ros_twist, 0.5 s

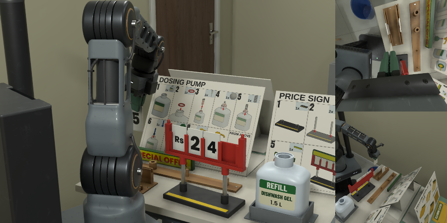R 321 287 269, -9 27 -96, 95 33 0, 2. Camera -455 -869 663, 59 76 -29, 79 -62 -2

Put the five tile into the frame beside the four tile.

twist: {linear: {x: 0.090, y: -0.197, z: 0.054}, angular: {x: -0.01, y: 0.01, z: -0.04}}
gripper: {position: 0.000}
